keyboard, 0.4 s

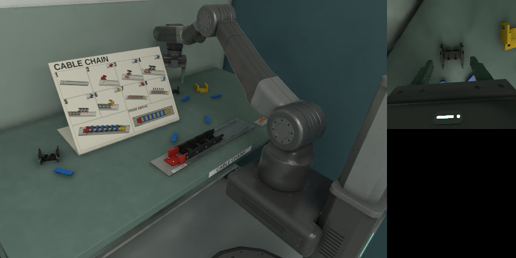R -57 531 1320, 0 100 0, 99 0 10, 76. Base. Camera 593, 4 52 86, 100 -8 0

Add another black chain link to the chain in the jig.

> d1 f22 s1 e2
